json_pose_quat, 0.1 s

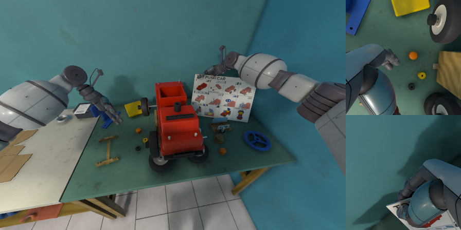R 1010 -336 1055, 23 83 -50, 72 -50 -49, 0, tips 21 47 152, 33 64 154, 10 66 154. L 701 209 999, -61 -62 -50, -51 -17 84, 119, tips 21 28 143, 30 -144 144, 5 -144 145. Base. Head -9 41. Camera 215 -13 1411, 74 -11 -66, -15 -99 0
{"right": {"position": [1.010, -0.336, 1.055], "rotation": [0.406, -0.815, -0.296, -0.289], "gripper": 0.000, "thumb": [0.021, 0.047, 0.152], "index": [0.033, 0.064, 0.154], "middle": [0.010, 0.066, 0.154]}, "left": {"position": [0.701, 0.209, 0.999], "rotation": [0.484, 0.753, -0.425, -0.131], "gripper": 0.119, "thumb": [0.021, 0.028, 0.143], "index": [0.030, -0.144, 0.144], "middle": [0.005, -0.144, 0.145]}, "base": [0.000, 0.000, 0.000], "head": [-0.149, 0.722]}

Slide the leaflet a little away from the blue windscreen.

{"right": {"position": [1.012, -0.337, 1.055], "rotation": [0.416, -0.804, -0.321, -0.277], "thumb": [0.025, 0.071, 0.142], "index": [0.030, 0.053, 0.149], "middle": [0.008, 0.053, 0.147]}, "left": {"index": [0.030, -0.144, 0.145], "middle": [0.005, -0.145, 0.145]}, "head": [-0.152, 0.720]}
